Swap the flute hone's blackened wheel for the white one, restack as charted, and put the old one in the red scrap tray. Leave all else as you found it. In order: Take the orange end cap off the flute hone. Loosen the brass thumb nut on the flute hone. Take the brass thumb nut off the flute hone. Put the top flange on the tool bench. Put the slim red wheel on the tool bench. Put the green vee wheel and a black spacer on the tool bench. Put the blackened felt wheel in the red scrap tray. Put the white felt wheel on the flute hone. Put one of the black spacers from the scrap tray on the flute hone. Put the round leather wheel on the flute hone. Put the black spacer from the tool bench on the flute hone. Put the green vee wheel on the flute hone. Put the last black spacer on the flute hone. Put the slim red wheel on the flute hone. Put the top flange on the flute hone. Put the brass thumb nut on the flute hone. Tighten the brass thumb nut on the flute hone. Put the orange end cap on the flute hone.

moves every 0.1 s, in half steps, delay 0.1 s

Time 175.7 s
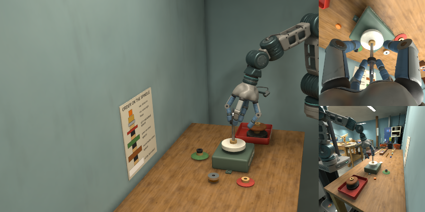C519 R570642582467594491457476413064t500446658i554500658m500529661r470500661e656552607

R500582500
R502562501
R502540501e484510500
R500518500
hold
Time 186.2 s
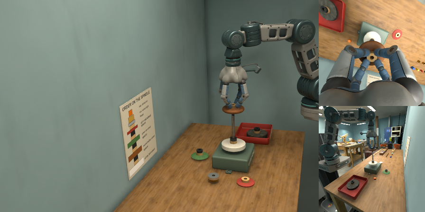C519 R565620581500600501425500433024t500479656i521500657m500522657r478500656e635556599

R499504502i484499492r515499493
R499502504i484499492r515499493
R499502502i484499492r515499493
R498498499i484499492r515499493
R499498496i484499492r515499493
R501500496i484499492r515499493
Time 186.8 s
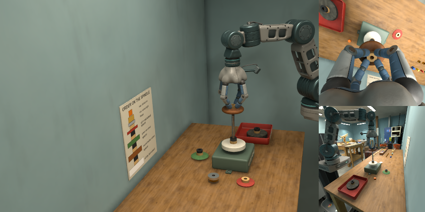C519 R565621581500600501425501433024t500479656i521500657m500522657r478500657e635556599

Ri484499492r515499493
R500500498i484499492r515499493
Ri484499492r515498493
Ri484498492r515498493
R500502500i484498492r515498493
R500512500i484498492r515498493
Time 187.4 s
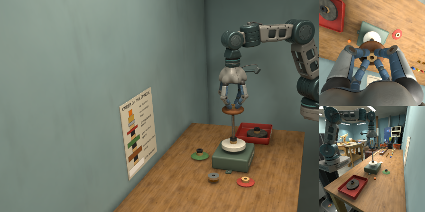C519 R565621581500600501425501434024t500479657i521500657m500522657r478500657e634556598

R500524500i484498492r515498493
R500524500i484498492r515498493
R500520500i484498492r515498493
Ri484498492r515498493
R500506500t500509496i484498492r515498493
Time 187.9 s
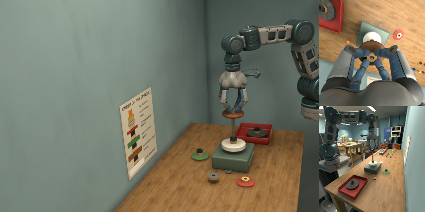C519 R565626581500600501425501433024t500479656i521500657m500522657r478500657e634556599

Ri484498492r515498493
Ri484498492r515498493
Ri484498492r515498493
R498502500i484498492r515498493
R498500500i484498492r515498493
Ri484498492r515498493
R500502500i484498492r515498493
Ri484498492r515498493
R501502498i484498492r515498493
Ri484498492r515498493
Ri484498492r515498493
